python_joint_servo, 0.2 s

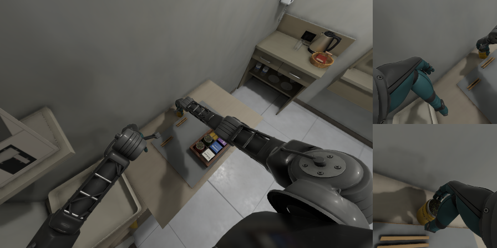R joints 38 18 -18 30 12 -31 23, 666 -413 68, 0 0 -100, 94 -34 0, 71, tips 15 3 124, 24 89 126, 6 90 126, -10 40 66. L joints 62 18 -77 102 30 -85 68, 517 -50 357, 0 0 -100, -98 18 0, 96, tips 15 12 123, 21 -106 124, 4 -106 125, -13 -107 122. Torso joints 562. Base. Camera 207 -45 928, 34 -33 -88, -69 -72 0
right.servo_j([0.662, 0.308, -0.314, 0.520, 0.206, -0.538, 0.409])
right.gripper.move(0.071)
right.move_thumb(0.015, 0.003, 0.124)
right.move_index(0.024, 0.089, 0.126)
right.move_middle(0.006, 0.090, 0.126)
right.move_ring(-0.010, 0.040, 0.066)
left.servo_j([1.075, 0.314, -1.338, 1.784, 0.523, -1.481, 1.181])
left.gripper.move(0.096)
left.move_thumb(0.015, 0.012, 0.123)
left.move_index(0.021, -0.106, 0.124)
left.move_middle(0.004, -0.106, 0.125)
left.move_ring(-0.013, -0.107, 0.122)
torso.move(0.562)
base.move(0.000, 0.000, 0.000)

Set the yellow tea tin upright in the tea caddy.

right.servo_j([0.661, 0.308, -0.314, 0.521, 0.206, -0.539, 0.409])
right.gripper.move(0.050)
right.move_thumb(0.015, 0.016, 0.124)
right.move_index(0.024, 0.078, 0.126)
right.move_middle(0.006, 0.078, 0.126)
